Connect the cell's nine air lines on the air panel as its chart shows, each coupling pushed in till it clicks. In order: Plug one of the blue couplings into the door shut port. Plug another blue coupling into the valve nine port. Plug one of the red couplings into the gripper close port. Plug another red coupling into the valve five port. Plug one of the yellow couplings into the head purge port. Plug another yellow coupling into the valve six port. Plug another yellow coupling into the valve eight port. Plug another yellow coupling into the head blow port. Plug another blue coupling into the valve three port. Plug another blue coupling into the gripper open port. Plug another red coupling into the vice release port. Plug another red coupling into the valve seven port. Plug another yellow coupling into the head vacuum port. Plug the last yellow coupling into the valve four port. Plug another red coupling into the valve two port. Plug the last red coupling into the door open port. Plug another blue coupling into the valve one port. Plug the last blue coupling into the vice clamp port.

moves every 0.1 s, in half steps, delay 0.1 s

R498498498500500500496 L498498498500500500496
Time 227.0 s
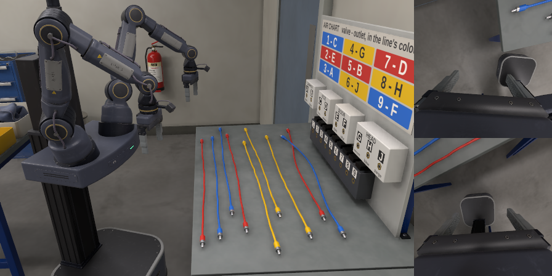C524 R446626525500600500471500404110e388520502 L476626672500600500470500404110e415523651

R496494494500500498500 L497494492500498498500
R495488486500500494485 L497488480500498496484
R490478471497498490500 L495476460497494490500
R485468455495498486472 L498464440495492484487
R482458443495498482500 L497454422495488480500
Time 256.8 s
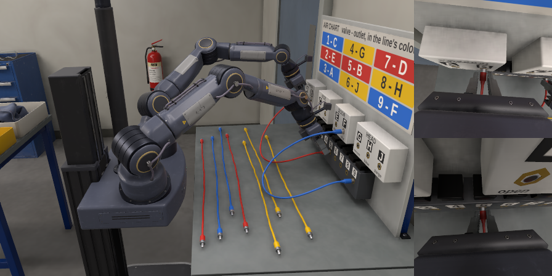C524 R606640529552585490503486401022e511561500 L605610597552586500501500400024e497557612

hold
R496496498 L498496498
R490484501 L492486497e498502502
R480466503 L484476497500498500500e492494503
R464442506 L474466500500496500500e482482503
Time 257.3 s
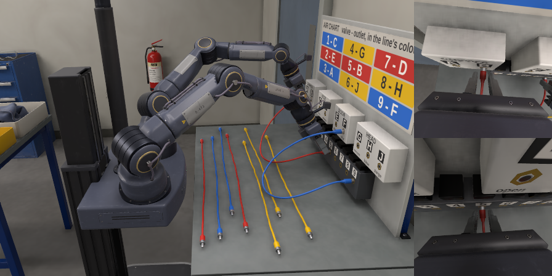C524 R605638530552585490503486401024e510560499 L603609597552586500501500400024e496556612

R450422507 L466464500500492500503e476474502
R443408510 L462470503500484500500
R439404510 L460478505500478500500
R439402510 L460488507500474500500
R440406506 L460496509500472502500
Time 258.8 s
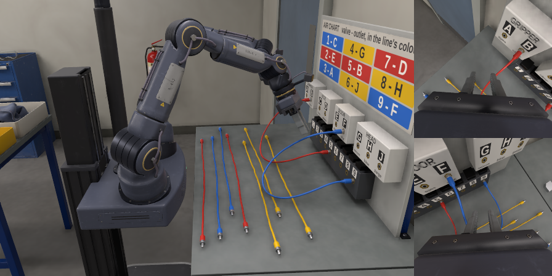C524 R575607496543585470457490410024e483527485 L575604604538586534567500426034e479537607

R483520391504538500500 L462506507500470502500
R480522387502540498500 L462512507500472502500
R481522389502540498500 L466522506500476500500
R481520389504540498500 L474532504500480500500
R481520389504540498500 L484548501500486500500
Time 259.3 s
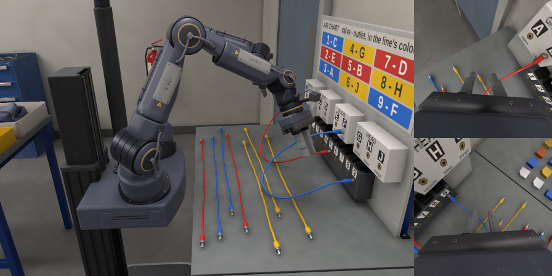C524 R571612467531586459428494431024e484525480 L566608606528586542583500445037e478534604

R481522393502538498500 L492562499
R483528403502538498500 L496570500e527526514
R484536417502536498500 L498570500e529530514
R488554443500536498500 L498574498e531530512
R490570467500534498500 L498574496500500500500e533532508
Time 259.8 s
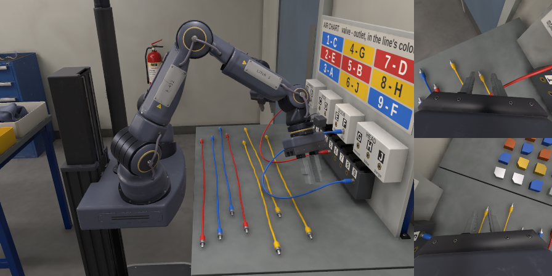C524 R567621442517586453408497460024e490527475 L564626606526586543586500449037e483539607

R493582486502532496500 L498572500e533532508
R494588494502532496500 L498572500e533534508
R494586498502530498500 L498564498e531532508
R494582500502528498500 L496560498
R496562500500522498500 L498544498
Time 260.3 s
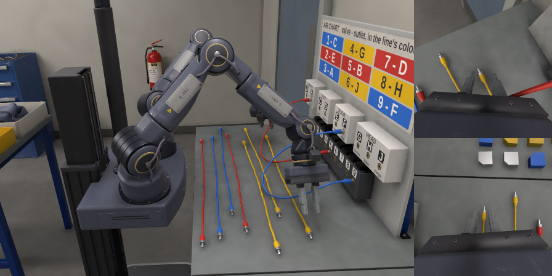C524 R566643439505587450401499489024e503540481 L564645606525587543586500449037e491547609

R496538500500514498500 L498528498
R496518498 L498512498
hold
L498498498
hold
R498500500 L498500500
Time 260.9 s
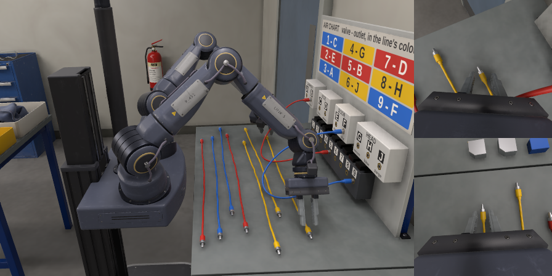C524 R566651439501587450400500497024e509547484 L564651606526587543586500449037e495551609

R500512500500502500500 L500510500500498500500
R500522500 L500522500
R500528500500502500500 L500528498500498500500
R498528500 L498526498500496500500
R498518500 L498516498
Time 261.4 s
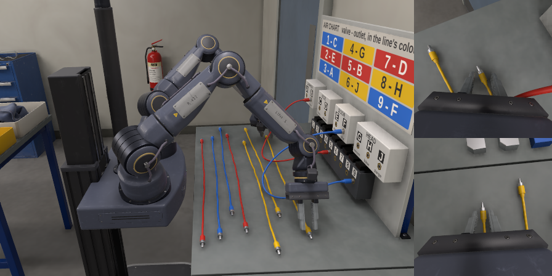C524 R566656439500587450400500499024e511550485 L564656606525587543587500450037e497553609

hold
hold
R500498498500500500476
hold
hold
hold
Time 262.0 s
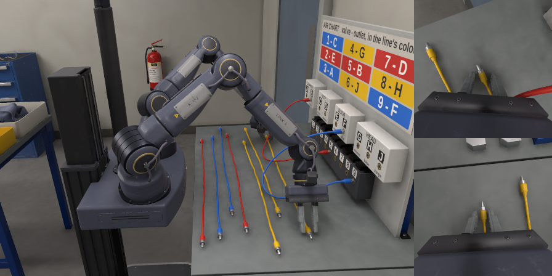C524 R566657439500586450400500499024e512551485 L564657606524587543587500451037e498555609

hold
hold
L498498500500500500464
hold
hold
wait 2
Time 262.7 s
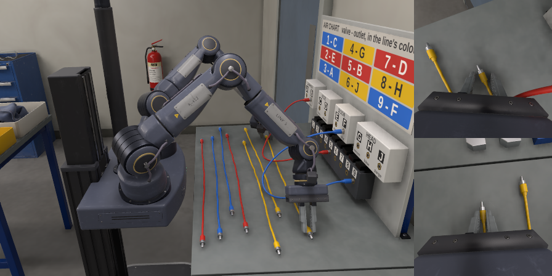C524 R566657439500586450400500499014e512551485 L564657606524587543587500451028e498555609

hold
L498500500
hold
hold
hold
R498488498 L498488500
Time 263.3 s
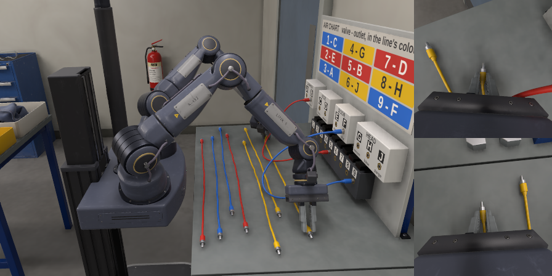C524 R566657440500587450400500499014e512551485 L564657606524587543587500451014e498555609

R496474498 L498474498
R492454501 L494454496
R486442501500498500500 L486440495
R464442502500494500500 L464438494e458460501
R440448502500490500500 L439444494
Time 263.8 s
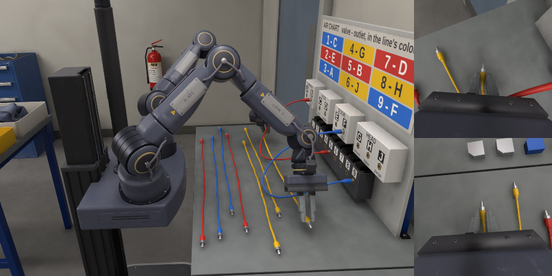C524 R564647440501587450400500498014e508546484 L563647605524587543587500451014e494549608

R418456504500486500500 L418456496
R402460503500484500500 L401460495
R396464503500482500500 L395466495
R396466503500480500500 L395466493
R408464502500480500500 L407464490500502500500
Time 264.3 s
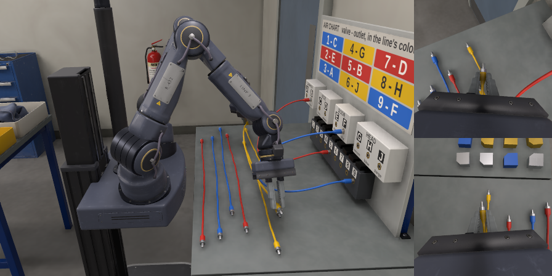C524 R541636441509587451401500483014e487529484 L539637604525587543587500451014e476535606

R426460501500480500500e412454468 L425458487500504500500
R466450498498474502500 L464450478500508502500
R508442495498470502500 L508440469500512502500
R542434493500466500500 L542432463500518500500
R560430494500464500500 L559430458500520500500
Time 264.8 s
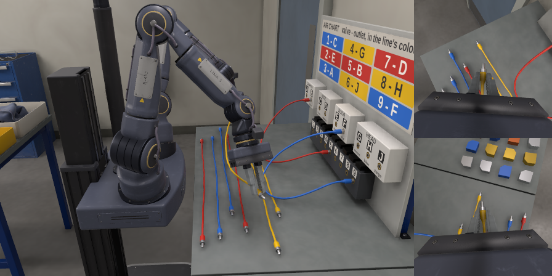C524 R531623441520587454408500460014e466517474 L530624598528587542583500445014e458524598

R566426494500462500500 L565426456500520500500
R568426495500462500500 L567426455500522500500e518508507
R566428496500462498500 L565428456500522498500
R564434496500464498500 L563438456498522496500
R560452498500466500500 L559460450493524492500
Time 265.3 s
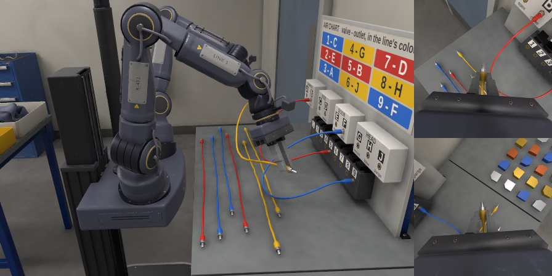C524 R549605440534587464427500431014e461515457 L547605587535587535571500430014e460524598

R556468500500468500500 L554482442489524491500
R552486504500470498500 L548506437483526487500
R549496507500472498500 L544520433479528485500
R547500507500472498500 L542528433477528486500
R547502507500472500500 L539528431477528486500e534526524
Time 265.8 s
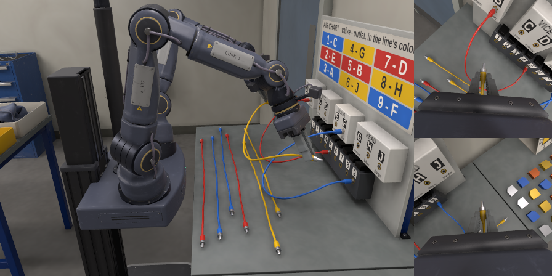C524 R564599441543587475449500414014e466517454 L561604571550586514552483416014e467527600

R547502507500472500500 L539528431475528486500
R547502507500472500500 L539528431473528488500
R544502505500472498500 L537528431473526490500
R544502505500472498500 L535528431475528492500
R547502507502472500500 L535526429474528494500
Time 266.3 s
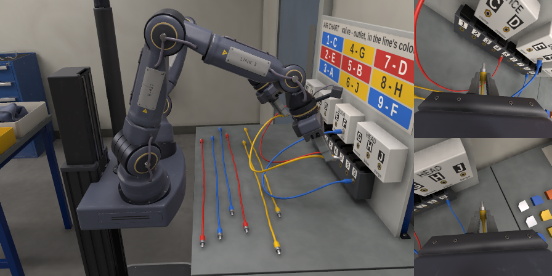C524 R577600443548587486473500404014e475519451 L572612553558579481527459413014e478535606

R547502507502472500500 L535526431474528494500
R544502505500474498500 L536528433474526496500e565590536
R542504505500476498500 L537530431476526496500e570602529
R536510506500480500500 L540538433480520497500e571594509
R528516504500486500500 L542548435486512499500e569580485
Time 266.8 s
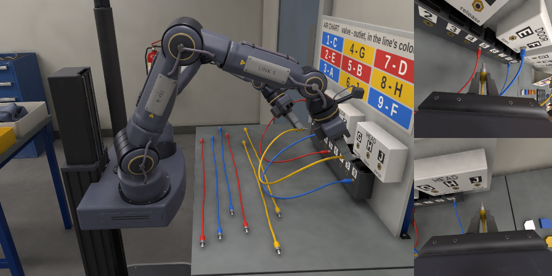C524 R589602445550587498497500400014e485524447 L583620535553569450504440420014e494556614

R524522500 L544558437
R522526501 L546564441498502500500
R524526498 L543562447
R524522500 L537552455
R520514501 L526536470
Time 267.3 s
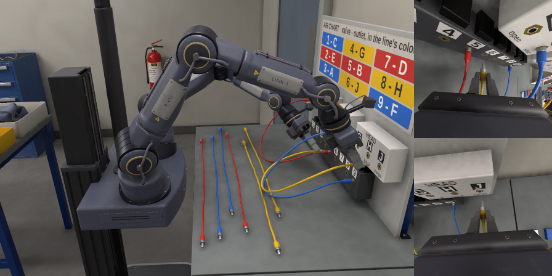C524 R597608445550587501501500400014e493529447 L595636520550567445501436424014e511572606

R514508501 L517520483
R508502499 L508506493
L500500498
R498498500
hold
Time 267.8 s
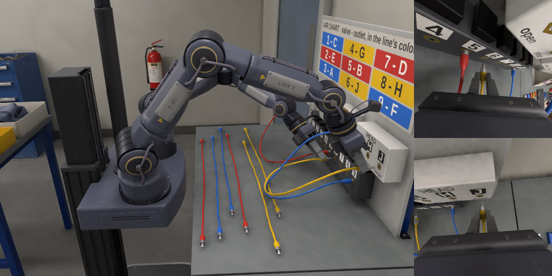C524 R600610445550587501501500400014e497532448 L599640516551567445501436423014e516576600

hold
hold
hold
R498498502
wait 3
R508498503500500498500 L508498499500502496500
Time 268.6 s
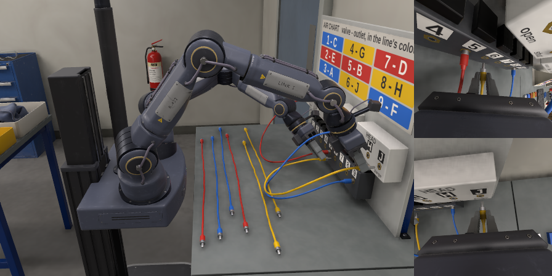C524 R600610445550587500501500400014e497532448 L599640516551567445501436423014e516576600

R518498505 L518498499500502494500
R522498505500500498500 L520498501
R520498501 L518496499500500498500
R516498499 L518496499500500498500
R520496499 L520496501
